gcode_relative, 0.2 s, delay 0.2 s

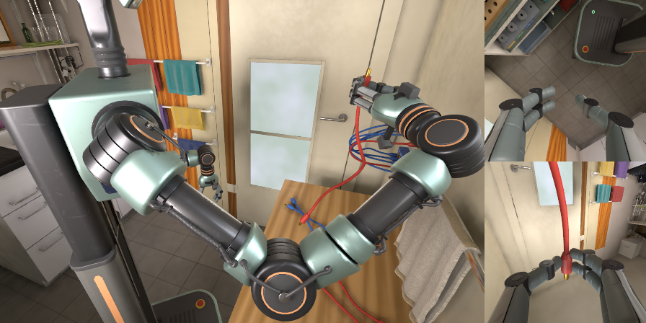R 571 -211 1389, 21 97 14, -98 22 0, 9, tips 0 -12 143, 12 14 146, -12 15 146. L 279 257 798, 0 0 -100, -99 -10 0, 29, tips 0 24 146, 12 -23 147, -12 -23 146. Base. Camera 137 -634 1523, 28 82 -51, 94 -33 -2

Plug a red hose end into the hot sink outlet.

T1 G91 G1 X-14.3 Y-4.8 Z-31.3 A-7.4 B10.9 C-2.9 S0.0
T2 G91 G1 X0.0 Y0.0 Z0.0 A0.0 B0.0 C0.0 S29.2
